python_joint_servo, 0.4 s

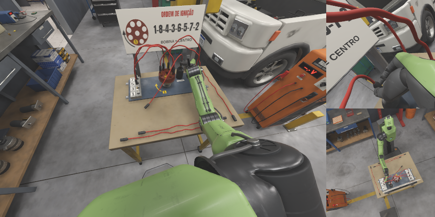R joints 32 22 77 -43 99, 741 -368 146, 86 32 -39, 32 -94 -7, 1, tips 16 36 124, 16 60 125, 7 45 62, -10 43 56. Torso joints 676. Base. Head -18 56. Camera 116 -22 600, 53 -17 -83, -31 -95 0
arm.servo_j([0.555, 0.387, 1.342, -0.747, 1.723])
arm.gripper.move(0.001)
arm.move_thumb(0.016, 0.036, 0.124)
arm.move_index(0.016, 0.060, 0.125)
arm.move_middle(0.007, 0.045, 0.062)
arm.move_ring(-0.010, 0.043, 0.056)
torso.move(0.676)
base.move(0.000, 0.000, 0.000)
head.move(-0.315, 0.977)

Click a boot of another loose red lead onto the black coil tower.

arm.servo_j([0.570, 0.373, 1.298, -0.772, 1.722])
arm.gripper.move(0.000)
arm.move_thumb(0.019, 0.063, 0.112)
arm.move_index(0.021, 0.033, 0.113)
